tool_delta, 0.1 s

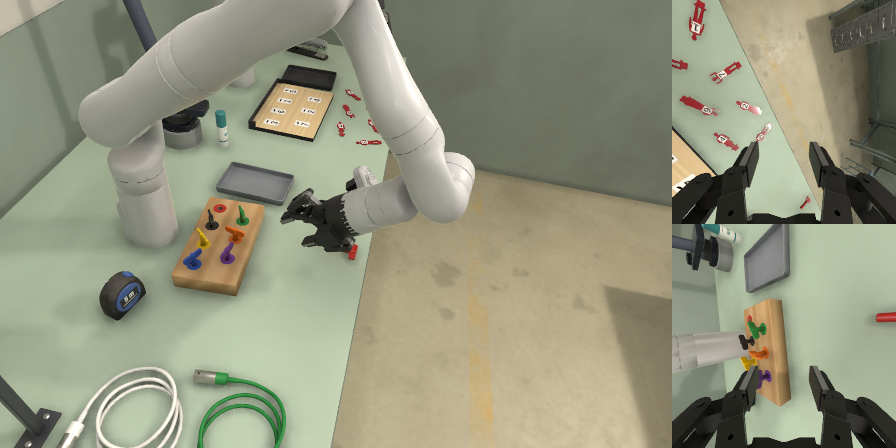R -9 614 594, -65 68 34, 66 73 -18, 56. L 146 506 1118, 47 85 -25, 68 -53 -50, 56. Camera 717, 7 71 71, 100 -9 0

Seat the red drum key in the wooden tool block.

R511511491496499525500 L500500500
